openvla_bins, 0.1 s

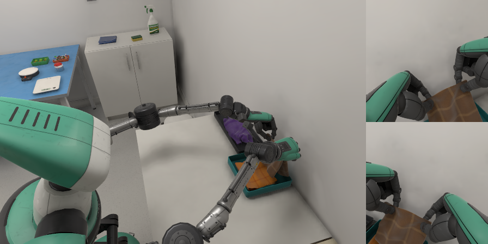R 361 112 849, 27 43 86, 90 -44 -6, 0, tips 16 40 124, 16 55 125, 7 45 63, -10 44 56, -22 42 51. L 342 61 919, 43 83 34, -90 44 8, 0, tips 16 -41 123, 17 -55 124, 7 -45 63, -10 -43 56, -22 -42 51. Base. Camera 802, -5 -78 -63

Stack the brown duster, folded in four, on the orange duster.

131 129 130 128 128 128 0 128 128 128 128 128 128 128 128 128 128 128 128 128 128 128 131 129 129 128 128 128 0 128 128 128 128 128 128 128 128 128 128 128 128 128 128 128 128 128 128
